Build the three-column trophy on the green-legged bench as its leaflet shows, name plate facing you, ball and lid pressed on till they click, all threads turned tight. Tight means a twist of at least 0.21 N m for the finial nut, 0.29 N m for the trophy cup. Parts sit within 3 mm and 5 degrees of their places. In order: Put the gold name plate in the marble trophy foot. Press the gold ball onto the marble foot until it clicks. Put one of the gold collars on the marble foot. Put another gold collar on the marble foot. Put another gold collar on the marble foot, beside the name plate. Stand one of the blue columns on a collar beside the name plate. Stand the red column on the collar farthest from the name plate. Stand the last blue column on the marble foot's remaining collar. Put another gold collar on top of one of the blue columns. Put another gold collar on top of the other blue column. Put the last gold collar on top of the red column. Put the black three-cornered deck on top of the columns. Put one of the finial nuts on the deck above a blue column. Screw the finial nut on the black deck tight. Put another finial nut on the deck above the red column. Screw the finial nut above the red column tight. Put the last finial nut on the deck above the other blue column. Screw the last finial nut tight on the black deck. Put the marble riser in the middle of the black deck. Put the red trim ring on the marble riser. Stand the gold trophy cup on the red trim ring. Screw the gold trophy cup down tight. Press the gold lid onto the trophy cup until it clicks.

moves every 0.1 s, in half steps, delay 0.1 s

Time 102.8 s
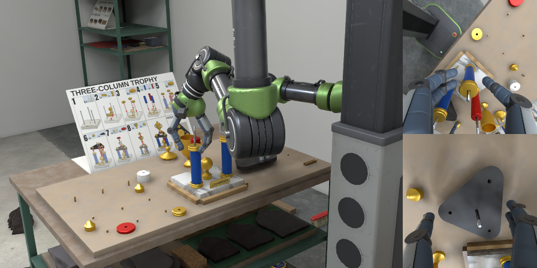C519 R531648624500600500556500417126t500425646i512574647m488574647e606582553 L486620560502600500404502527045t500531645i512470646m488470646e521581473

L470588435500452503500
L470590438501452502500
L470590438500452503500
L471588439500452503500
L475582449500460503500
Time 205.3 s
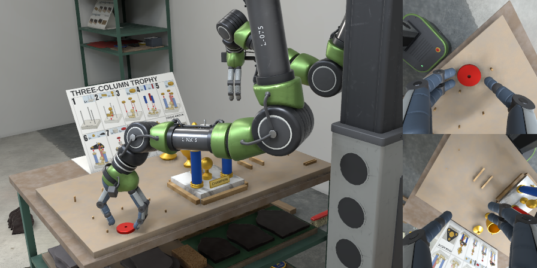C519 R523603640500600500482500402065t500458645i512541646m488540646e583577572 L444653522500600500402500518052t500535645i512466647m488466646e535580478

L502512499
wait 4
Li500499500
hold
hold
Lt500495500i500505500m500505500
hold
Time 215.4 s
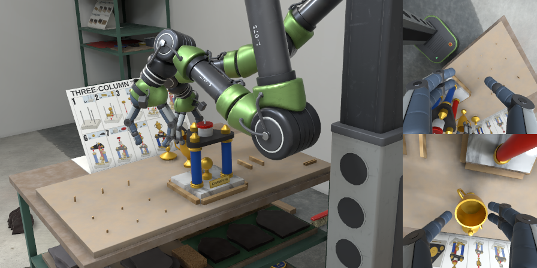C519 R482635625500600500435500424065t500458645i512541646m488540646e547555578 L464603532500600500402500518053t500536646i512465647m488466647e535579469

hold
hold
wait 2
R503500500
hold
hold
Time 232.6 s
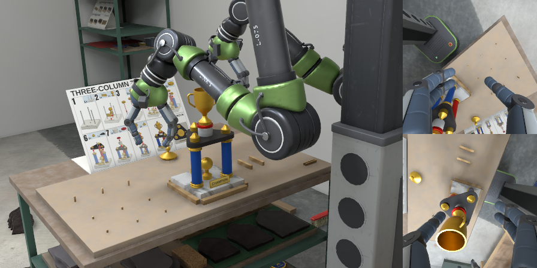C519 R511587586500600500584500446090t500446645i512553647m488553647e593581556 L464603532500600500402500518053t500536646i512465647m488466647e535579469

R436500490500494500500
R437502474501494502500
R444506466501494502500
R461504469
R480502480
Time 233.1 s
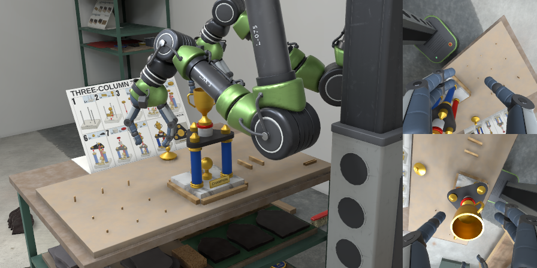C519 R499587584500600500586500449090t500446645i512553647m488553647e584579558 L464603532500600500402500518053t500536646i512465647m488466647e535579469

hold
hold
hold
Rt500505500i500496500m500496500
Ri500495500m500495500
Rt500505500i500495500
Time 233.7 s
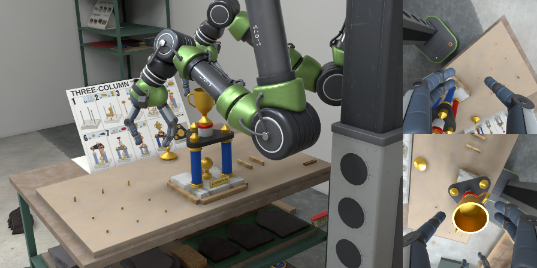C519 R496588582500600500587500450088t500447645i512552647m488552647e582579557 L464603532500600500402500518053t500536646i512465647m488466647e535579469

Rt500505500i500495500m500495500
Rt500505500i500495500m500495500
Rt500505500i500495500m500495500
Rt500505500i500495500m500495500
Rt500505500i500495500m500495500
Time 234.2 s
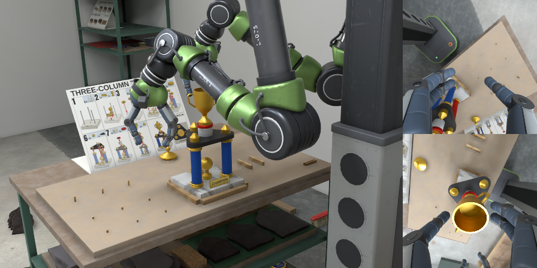C519 R496587582500600500587500450071t500456645i512544647m488544647e582579557 L464603532500600500402500518053t500536646i512465647m488466647e535579469

Rt500505500i500495500m500495500
Rt500505500i500495500m500495500
Rt500505500i500495500m500495500
Rt500505500i500495500m500495500
Rt500505500i500495500m500495500
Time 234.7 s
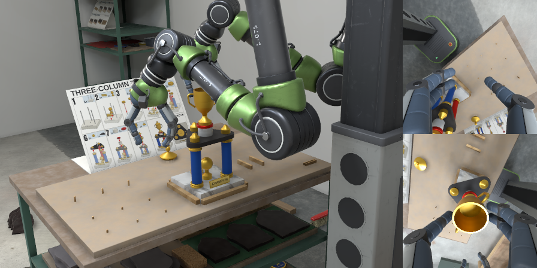C519 R496587582500600500587500450058t500462645i512538647m488538647e582579557 L464603532500600500402500518053t500536646i512465647m488466647e535579469

Rt500505500i500495500m500495500
Rt500501500i500499500m500499500
Rt500509498i500493499m500493499
Rt500518495i500486497m500486497
Rt500525492i500481495m500481495
R502498499500504500500t500524493
R502498499500522500500t500524493i500481496m500480496
R503498500500546500500
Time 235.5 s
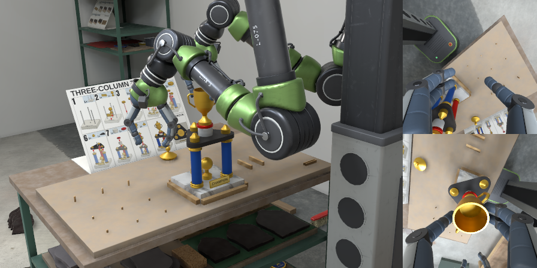C519 R496588582500600500586500449050t500467645i512533646m488534646e582579557 L464603532500600500402500518053t500536646i512465647m488466647e535579469

R504498499500564500500
R503498500500574500500
R504498499500578500500
R504498499501578502500
R504498499501578502500
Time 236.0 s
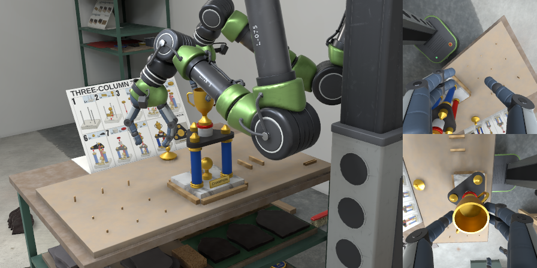C519 R496588582500600500557500418049t500467645i512533646m488534647e579578557 L464603532500600500402500518053t500536646i512465647m488466647e535579469

R503498498502576499500
R502498499502564499500
R502498499502548499500
R502498499500536500500
R503498498500494500500
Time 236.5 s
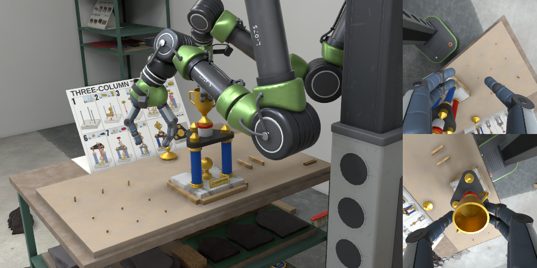C519 R496588582500600500518500402049t500467645i512533646m488534647e573576556 L464603532500600500402500518053t500536646i512465647m488466647e535579469

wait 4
Rt500517496i500486497m500486497
Rt500505499i500496499m500496499
Rt500499500i500501500m500501500
Rt500498500i500502500m500502500
Rt500497500i500503500m500503500
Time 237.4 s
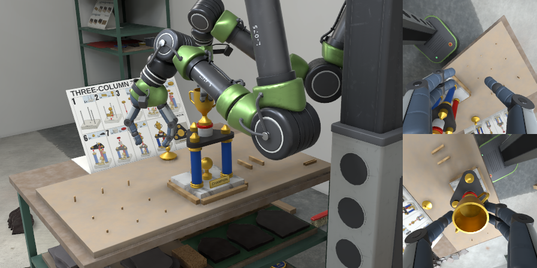C519 R496588582500600500522500403053t500465645i512534646m488535647e574576556 L464603532500600500402500518053t500536646i512465647m488466647e535579469

R503500500t500496500i500504500m500504500
Rt500494500i500505500m500505500
hold
Rt500497501i500503500
hold
R502492499
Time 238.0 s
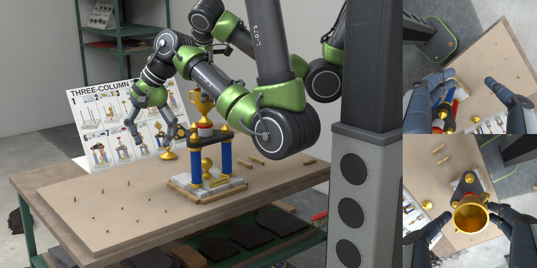C519 R496588582500600500523500403066t500458645i512540646m488540647e574576556 L464603532500600500402500518053t500536646i512465647m488466647e535579469

R502474499
R500452503500498500500
R493436517497492500500
R482432537497486500500
R469448567496480498500
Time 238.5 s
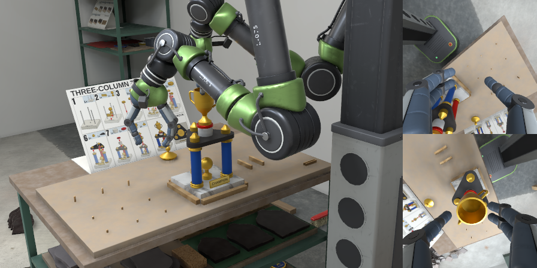C519 R495581583500600499525499403066t500458646i512541646m488540647e571575557 L464603532500600500402500518053t500536646i512465647m488466647e535579469

R459472591497476500500
R451504609499476498500
R447530615500474500500
R446556610501474502500
R446576603501474502500
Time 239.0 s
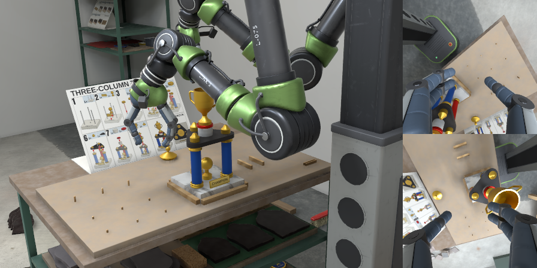C519 R486579601502600498540497408066t500458646i512541646m488540647e562570565 L464603532500600500402500518053t500536646i512465647m488466647e535579469

R447588597502476503500
R447594595502476503500
R448596592502476506500
R448598592501476504500
R448598592501476504500
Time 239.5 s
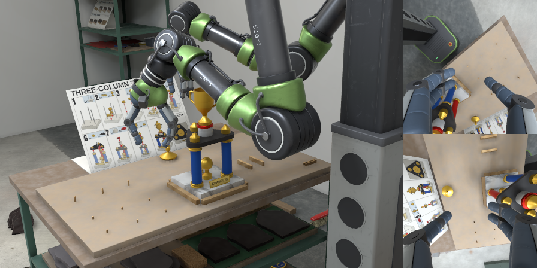C519 R476596621502600499555498416066t500458646i512541646m488541647e560566573 L464603532500600500402500518053t500536646i512465647m488466647e535579469

R448598592502476503500
R448596589504476505500
R454590583504478505500
R461574570502482506500
R471556553501486504500
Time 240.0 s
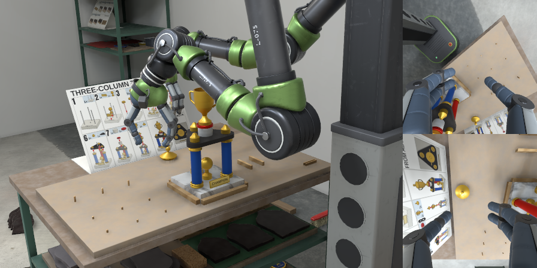C519 R465614638501600499567499426066t500458646i512541646m488541647e553558582 L464603532500600500402500518053t500536646i512465647m488466647e535579469

R483534532
hold
R500506503501498502500
hold
hold
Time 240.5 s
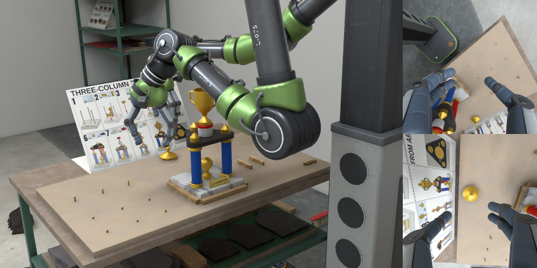C519 R462620644500600500571500429066t500458646i512541646m488541647e548552588 L464603532500600500402500518053t500536646i512465647m488466647e535578468

hold
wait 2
R503508500e498508501 L502508499e498510501
R503522500e498524501 L502524499e498526501
R504542499e498540501 L503544498e498544501
R502560499e498550501 L503560500e500554500
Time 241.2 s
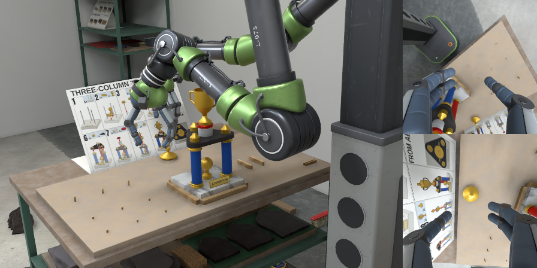C519 R462622644500600500571500429066t500458646i512541646m488541647e548553587 L464604532500600500402500518053t500536646i512465647m488466647e535580469

R502566499e497554502 L503568500e502558499
R502566499e497556502 L503566500e500558500
R502560499e498556501 L502562499e500558500
R502556499e498556501 L503556498e498558501
R504556499e498558501 L503556498e498558501
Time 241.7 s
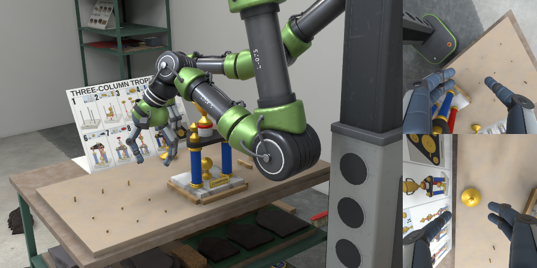C519 R462634644500600500571500429066t500458646i512541646m488541647e548564588 L464617532500600500402500518053t500536646i512465647m488466647e535590468

R503554500e500558500 L503554498e497560502
R503544500e502560499 L503544500e495562506
L503528500
R502512499
hold
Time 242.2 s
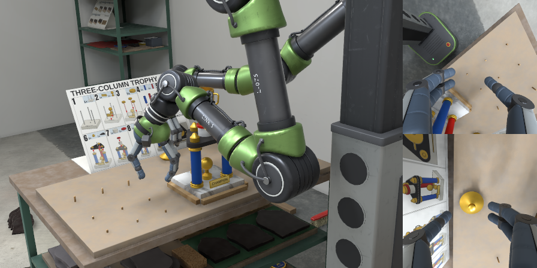C519 R462644644500600500571500429066t500458646i512541646m488541647e548575588 L464626532500600500402500518053t500536646i512465647m488466647e535602468

hold
hold
L502500499
hold
Rt500503500i500497500m500497500
R504508499t500512500i500488500m500488500
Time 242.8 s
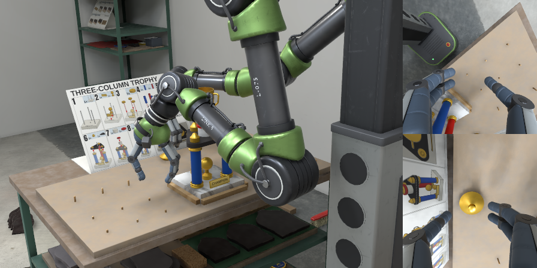C519 R462644644500600500571500429065t500458646i512540646m488540647e548576588 L464627532500600500402500518053t500536646i512465647m488466647e535602469

R507518500i500488500m500488500
R507528500t500512500i500488500m500488500
R506532498t500512500i500488500m500488500
R503524498t500506498i500496499m500496499
R503514498t500503500i500498500m500498500
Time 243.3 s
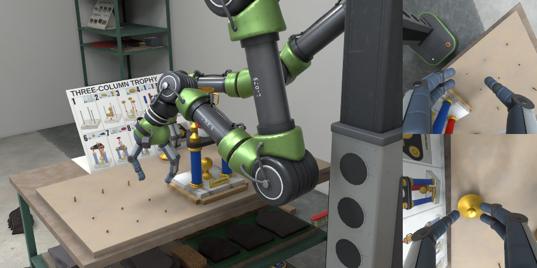C519 R463649644500600500571500429033t500475646i512524647m488524647e548575588 L464627532500600500402500518053t500536646i512465647m488466647e535602469

Rt500504499i500498499m500497499
Rt500512497i500491498m500490498
Rt500501500i500499500m500499500
Rt500507498i500495499m500495499
Rt500496502i500501502m500502502
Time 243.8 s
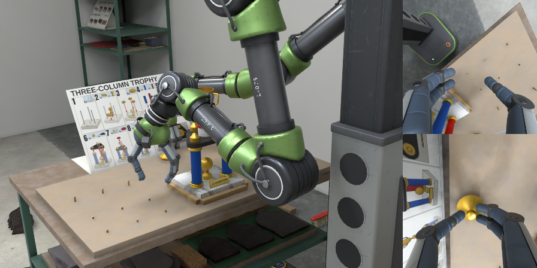C519 R463650644500600500571500429021t500482644i512520645m488519646e548575588 L464627532500600500402500518053t500536646i512465647m488466647e535602469

Rm500501501
hold
hold
Rt500505500i500494500m500495500
hold
Rt500505500i500494500m500495500
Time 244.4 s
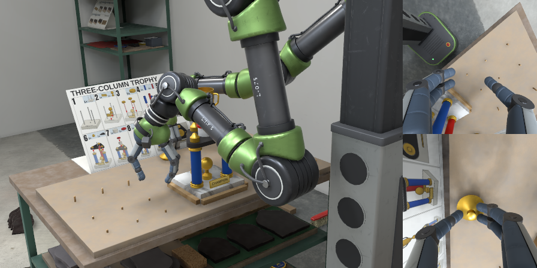C519 R463650644500600500571500429022t500480646i512519647m488519647e548575588 L464627532500600500402500518053t500536646i512465647m488466647e535602469

Rt500505500i500494500m500495500
Rt500505500i500494500m500495500
Rt500505500i500494499m500495500
Rt500500499i500493499m500495500
Rt500502499i500498499m500499499
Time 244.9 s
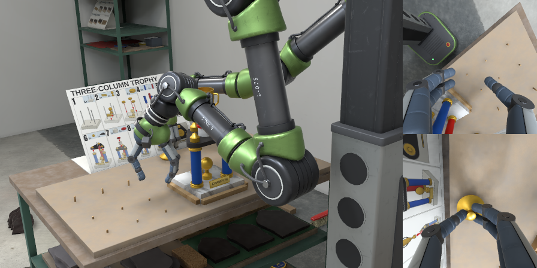C519 R463650644500600500571500429008t500487646i512511647m488512647e548575588 L464627532500600500402500518053t500536646i512465647m488466647e535602469

Rt500507497i500495498m500496498
Rt500512495i500493497m500493497
Rt500515494i500490496m500490496
hold
Rt500513495
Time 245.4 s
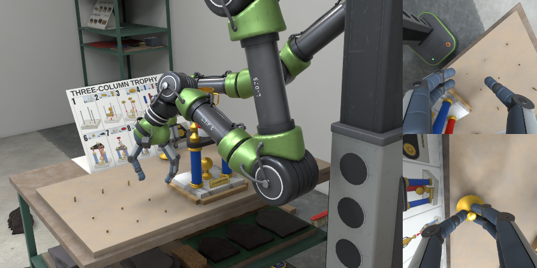C519 R463650644500600500571500429005t500489645i512510647m488511647e548575588 L464627532500600500402500518053t500536646i512465647m488466647e535602469

Rt500512495i500490496
Rm500489496
hold
hold
R502496499 L502494499
R502484499e500484500 L502482499e498486501
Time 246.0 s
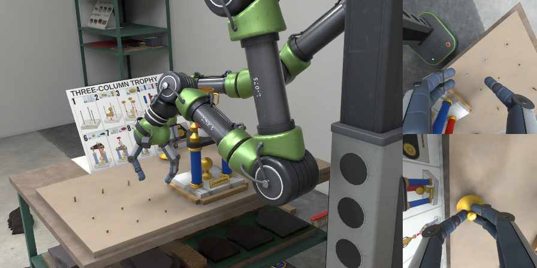C519 R463650644500600500571500429005t500489645i512510647m488511647e548575588 L464627532500600500402500518053t500536646i512465647m488466647e535602469

R502466499e500468500 L502464499e497468502
R503446500e500452500 L503448500e497452502
R504440499e500444500 L504442499e497444502
R504444499e498440501 L504446499e500442500
R503462498e497454502 L503462498e500458500
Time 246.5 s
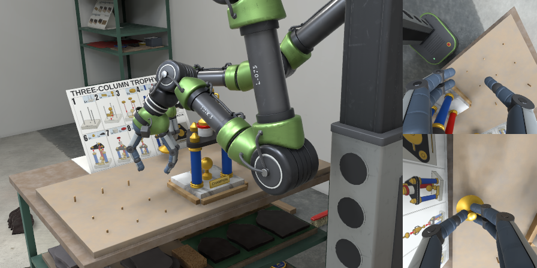C519 R463642644500600500571500429004t500489645i512509647m488511647e548570588 L464619532500600500402500518053t500536646i512465647m488466647e535597469

L502480499
R502492499
hold
hold
hold
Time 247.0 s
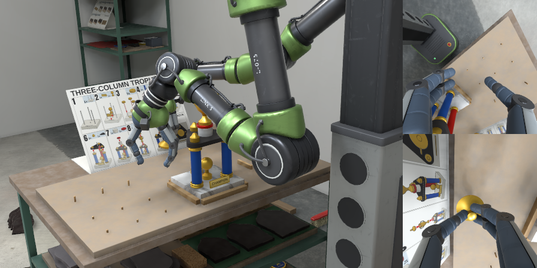C519 R463639644500600500571500429004t500489645i512509647m488511647e548564588 L464616532500600500402500518053t500536646i512465647m488466647e535592469

hold
R511478487
R517456473
R529428452500498500500
R538406436500496500500
R543390427
